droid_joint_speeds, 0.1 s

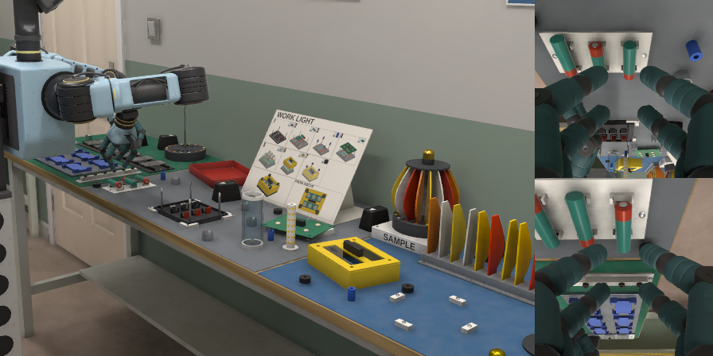R joints 97 21 -104 118 -93 52 98, 333 82 93, 0 42 -91, -100 0 0, 24, tips 19 -20 131, 19 20 131, -19 21 131, -19 -20 131. L joints 105 62 -112 118 -71 60 48, 416 144 115, 0 -42 -91, 100 -2 0, 23, tips 19 20 131, 19 -20 131, -19 -20 131, -19 20 131. Torso joints 653. Base. Camera -659 -1773 604, 63 73 -26, 76 -65 2

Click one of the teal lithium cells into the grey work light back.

[-0.10, -0.11, -0.08, -0.09, -0.14, -0.07, 0.06, 0.79, 0.000, 0.000, 0.000, 0.000, 0.000, 0.000, 0.000, 0.000, 0.000, 0.000, 0.000, 0.000, 0.00, 0.00, 0.00, 0.00, 0.00, 0.00, 0.00, 0.79, 0.000, 0.000, 0.000, 0.000, 0.000, 0.000, 0.000, 0.000, 0.000, 0.000, 0.000, 0.000, 0.000, 0.000, 0.000, 0.00]
